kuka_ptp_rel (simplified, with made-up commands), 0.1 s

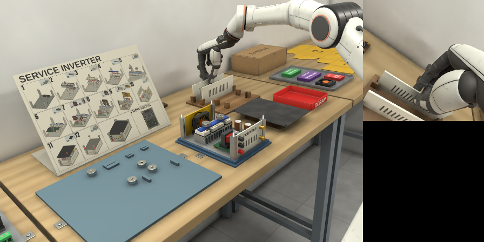R joints 28 52 47 11 48 -47, 855 -332 70, 11 -1 -99, 99 -10 11, 0, tips 22 55 178, 34 77 179, 9 77 179, -14 57 94, -30 55 85. Torso joints 425. Base. Camera 59 753 512, 60 -68 -42, -77 -64 -7

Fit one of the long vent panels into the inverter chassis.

GRIP(0.0)
SET_thumb({thumb_x -0.1, thumb_y 6.4, thumb_z -2.5})
SET_index({index_x -0.7, index_y -2.4, index_z -0.6})
SET_middle({middle_x 0.1, middle_y -2.3, middle_z -1.5})
SET_ring({ring_x 0.0, ring_y 1.1, ring_z -2.5})
SET_little({little_x 0.7, little_y -0.1, little_z -2.0})
